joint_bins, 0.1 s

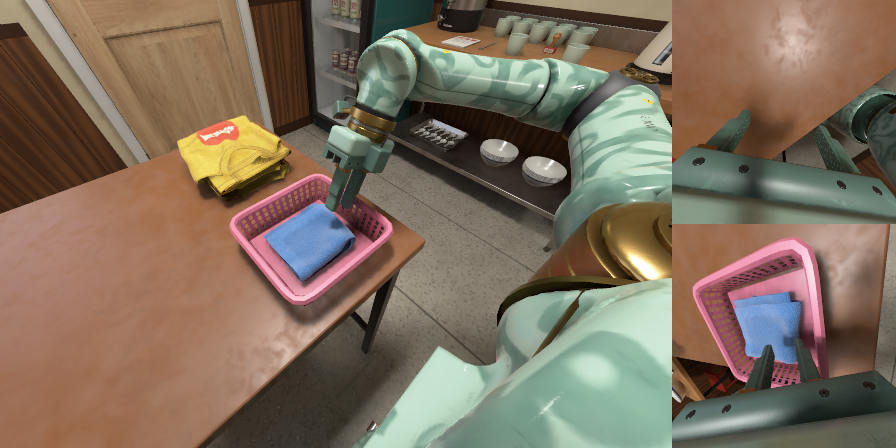R joints 107 80 -79 123 -96 93 -164, 463 -275 76, 1 44 -90, -1 -90 -44, 29. L joints 122 65 -77 120 155 -129 52, 471 274 152, 0 -9 -100, -81 -58 5, 89. Torso joints 115. Base. Head -43 49. Camera 237 -53 380, 48 -45 -75, -68 -73 0

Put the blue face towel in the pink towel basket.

132 126 130 129 124 136 133 67 128 128 128 128 128 128 128 206 128 128 128 128 128 128
